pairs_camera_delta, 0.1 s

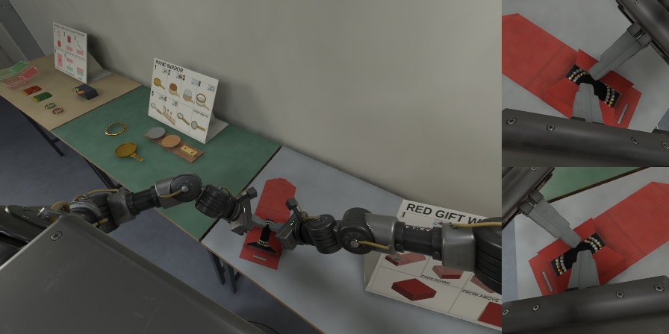R 75 197 720, -52 15 84, 65 -57 51, 0. L 35 188 728, 68 45 58, 7 74 -67, 0. Base. Camera 726, 0 -67 -75

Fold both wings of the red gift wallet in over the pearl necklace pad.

R: position x=+4 y=+9 z=+9 rotation rx=-0.2 ry=+0.0 rz=-0.3 | L: position x=-4 y=+7 z=+10 rotation rx=+0.1 ry=-0.2 rz=+0.2 | base forward=+0 left=+0 turn_left=+0.0
